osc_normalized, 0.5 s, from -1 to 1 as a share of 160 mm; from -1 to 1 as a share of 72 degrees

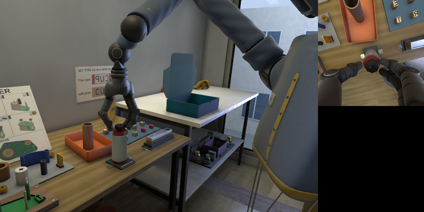R 702 3 159, 0 0 -100, -73 -68 0, 45, tips 0 -35 177, 15 33 178, -15 33 178. Camera 460 765 438, 12 -96 -25, -99 -14 5

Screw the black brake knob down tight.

[-0.020, 0.002, 0.001, 0.005, -0.001, 0.776, 0.41, 0.000, 0.000, 0.000, 0.000, 0.000, 0.000, 0.000, 0.000, 0.000]
